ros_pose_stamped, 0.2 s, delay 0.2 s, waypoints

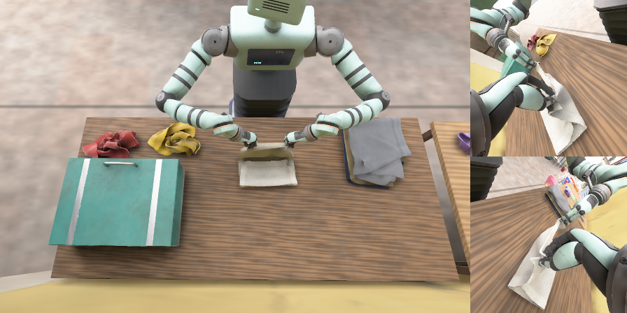R 470 -88 138, 10 0 -99, 0 100 0, 0, tips 12 32 105, 17 46 104, 3 44 106. L 469 91 138, 10 0 -99, 0 100 0, 0, tips 12 -43 102, 19 -52 105, 4 -32 101. Base. Camera 872 -132 1135, -33 -1 -94, -1 100 -1
right_pose: {position: {x: 0.4701, y: -0.0884, z: 0.1377}, orientation: {x: -0.002, y: 0.999, z: 0.002, w: 0.050}}
right_gripper: {position: 0.0004}
right_thumb: {thumb_x: 0.0123, thumb_y: 0.0321, thumb_z: 0.1050}
right_index: {index_x: 0.0168, index_y: 0.0464, index_z: 0.1037}
right_middle: {middle_x: 0.0033, middle_y: 0.0438, middle_z: 0.1061}
left_pose: {position: {x: 0.4694, y: 0.0910, z: 0.1376}, orientation: {x: 0.002, y: 0.999, z: -0.002, w: 0.052}}
left_gripper: {position: 0.0000}
left_thumb: {thumb_x: 0.0125, thumb_y: -0.0435, thumb_z: 0.1019}
left_index: {index_x: 0.0195, index_y: -0.0516, index_z: 0.1051}
left_middle: {middle_x: 0.0042, middle_y: -0.0318, middle_z: 0.1008}
base: {forward: 0.0000, left: 0.0000, turn_left: 0.000}

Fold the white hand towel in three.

right_pose: {position: {x: 0.5101, y: -0.0881, z: 0.1277}, orientation: {x: 0.001, y: 1.000, z: 0.002, w: -0.014}}
right_gripper: {position: 0.0000}
right_thumb: {thumb_x: 0.0174, thumb_y: 0.0680, thumb_z: 0.0836}
right_index: {index_x: 0.0166, index_y: 0.0303, index_z: 0.0959}
right_middle: {middle_x: 0.0045, middle_y: 0.0292, middle_z: 0.0979}
left_pose: {position: {x: 0.5094, y: 0.0913, z: 0.1276}, orientation: {x: -0.002, y: 1.000, z: -0.002, w: -0.017}}
left_thumb: {thumb_x: 0.0175, thumb_y: -0.0684, thumb_z: 0.0859}
left_index: {index_x: 0.0164, index_y: -0.0296, index_z: 0.0949}
left_middle: {middle_x: 0.0044, middle_y: -0.0275, middle_z: 0.0983}
base: {forward: -0.0001, left: -0.0008, turn_left: 0.000}
